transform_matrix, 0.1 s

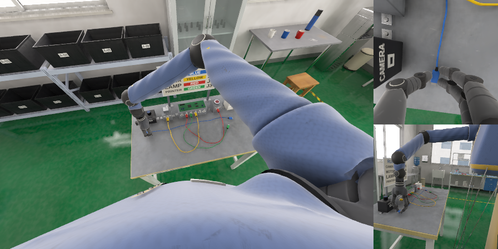R 613 244 40, -1 0 -100, -97 -23 1, 13, tips 0 -20 177, 15 17 178, -15 15 178. Camera 127 -8 880, 53 -5 -85, -9 -100 0
matrix: 0.230 -0.973 -0.007 0.613 -0.973 -0.230 -0.003 0.244 0.001 0.008 -1.000 0.040; gripper: 0.013; thumb: 0.000 -0.020 0.177; index: 0.015 0.017 0.178; middle: -0.015 0.015 0.178

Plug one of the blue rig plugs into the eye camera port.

matrix: 0.196 -0.981 -0.008 0.603 -0.981 -0.196 -0.002 0.275 0.000 0.008 -1.000 0.041; gripper: 0.000; thumb: 0.000 -0.014 0.175; index: 0.015 0.013 0.176; middle: -0.015 0.012 0.177
